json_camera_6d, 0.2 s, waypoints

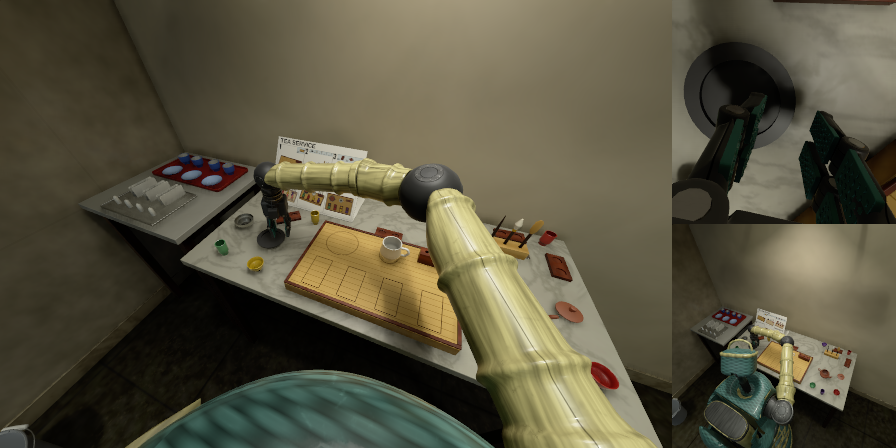R -211 21 855, 0 74 67, 100 -3 3, 42. Base. Camera 654, 0 -74 -67
{"arm": {"position": [-0.211, 0.021, 0.855], "rotation": [-0.047, -0.669, 0.742, 0.999, -0.034, 0.032], "gripper": 0.042}, "base": [0.000, 0.000, 0.000]}

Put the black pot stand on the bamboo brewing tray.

{"arm": {"position": [-0.212, 0.023, 0.859], "rotation": [-0.047, -0.669, 0.742, 0.999, -0.034, 0.033], "gripper": 0.042}, "base": [0.000, 0.000, 0.000]}
